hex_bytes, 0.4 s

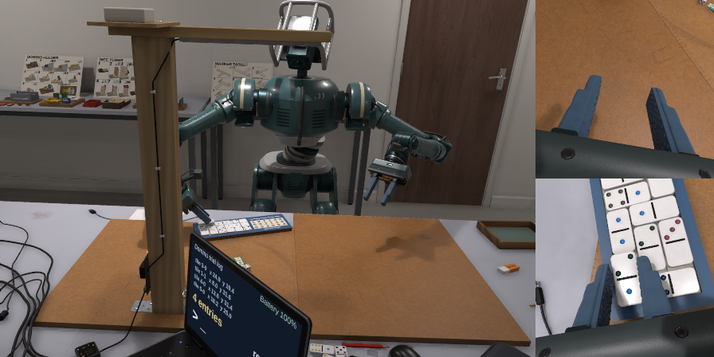R -175 604 1219, 61 77 19, 30 0 -95, 24. L 326 491 1143, -49 65 -58, -77 0 64, 44. Base. Camera 646, 1 36 93, 100 -3 0

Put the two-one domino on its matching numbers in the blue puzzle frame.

7C581084B8137FF7E8CFF800800800800800800993800800800
